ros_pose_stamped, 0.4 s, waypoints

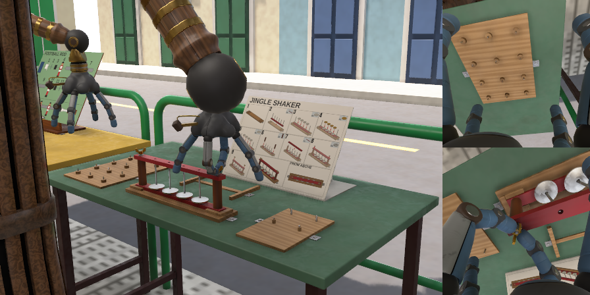R 417 -230 117, 0 0 -100, 93 37 0, 8, tips 0 -13 162, 120 0 174, 0 15 163, -121 0 174. L 423 413 181, 0 0 -100, -57 82 0, 195, tips 0 110 179, 110 0 178, 0 -109 179, -110 0 178. Base. Camera -557 -1135 520, 72 65 -24, 67 -74 -2
right_pose: {position: {x: 0.4168, y: -0.2302, z: 0.1172}, orientation: {x: -0.560, y: -0.829, z: -0.001, w: 0.002}}
right_gripper: {position: 0.0085}
right_thumb: {thumb_x: 0.0000, thumb_y: -0.0127, thumb_z: 0.1624}
right_index: {index_x: 0.1204, index_y: 0.0001, index_z: 0.1743}
right_middle: {middle_x: -0.0001, middle_y: 0.0153, middle_z: 0.1628}
right_ring: {ring_x: -0.1213, ring_y: -0.0001, ring_z: 0.1744}
left_pose: {position: {x: 0.4234, y: 0.4130, z: 0.1814}, orientation: {x: 0.298, y: -0.955, z: 0.000, w: 0.000}}
left_gripper: {position: 0.1954}
left_thumb: {thumb_x: 0.0000, thumb_y: 0.1101, thumb_z: 0.1787}
left_index: {index_x: 0.1102, index_y: 0.0002, index_z: 0.1784}
left_middle: {middle_x: 0.0000, middle_y: -0.1093, middle_z: 0.1791}
left_ring: {ring_x: -0.1102, ring_y: 0.0002, ring_z: 0.1784}
base: {forward: 0.0000, left: 0.0000, turn_left: 0.000}

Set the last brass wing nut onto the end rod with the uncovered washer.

right_pose: {position: {x: 0.4168, y: -0.2302, z: 0.1168}, orientation: {x: -0.560, y: -0.828, z: -0.001, w: 0.002}}
right_gripper: {position: 0.0225}
right_thumb: {thumb_x: 0.0000, thumb_y: -0.0211, thumb_z: 0.1626}
right_index: {index_x: 0.1314, index_y: 0.0001, index_z: 0.1683}
right_middle: {middle_x: 0.0003, middle_y: 0.0234, middle_z: 0.1628}
right_ring: {ring_x: -0.1312, ring_y: -0.0001, ring_z: 0.1684}
left_pose: {position: {x: 0.4234, y: 0.4131, z: 0.1814}, orientation: {x: 0.298, y: -0.955, z: 0.000, w: 0.000}}
left_index: {index_x: 0.1098, index_y: 0.0002, index_z: 0.1785}
left_middle: {middle_x: 0.0000, middle_y: -0.1093, middle_z: 0.1788}
left_ring: {ring_x: -0.1098, ring_y: 0.0002, ring_z: 0.1785}
base: {forward: 0.0000, left: -0.0001, turn_left: 0.000}
